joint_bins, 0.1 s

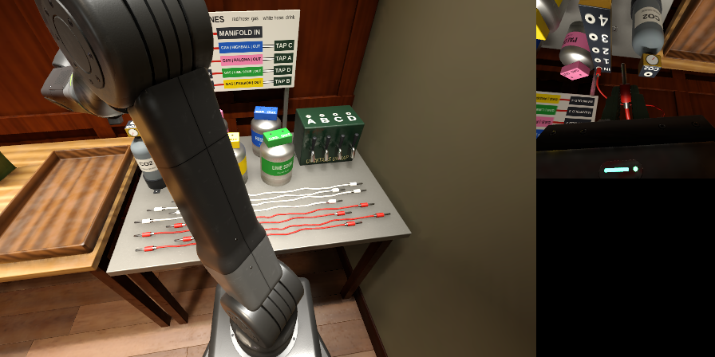R joints -50 24 81 -34 48 49, 545 354 367, 63 10 -77, -28 96 -10, 15. Torso joints 403. Base. Head -2 45. Camera -88 -2 697, 71 -3 -71, -4 -100 0

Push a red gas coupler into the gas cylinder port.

129 130 129 109 120 147 0 128 128 128 128 128 128
